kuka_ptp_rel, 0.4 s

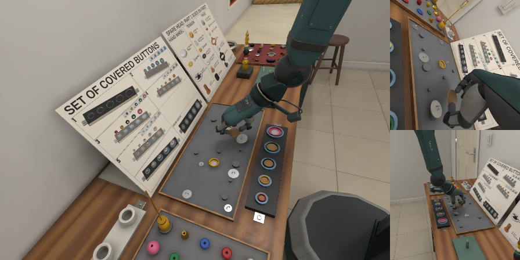R joints -32 48 120 -30 -25, 496 274 46, 24 -15 -96, 61 79 3, 17, tips 16 24 107, 17 68 108, 7 44 68. Torso joints 725. Camera 253 643 474, 55 -49 -68, -74 -67 -12

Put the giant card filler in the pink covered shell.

PTP_REL {A1 3.19, A2 -2.72, A3 13.68, A4 -10.99, A5 0.03}
GRIP(14.0)
SET_middle({middle_x 0.0, middle_y 0.0, middle_z -1.2})
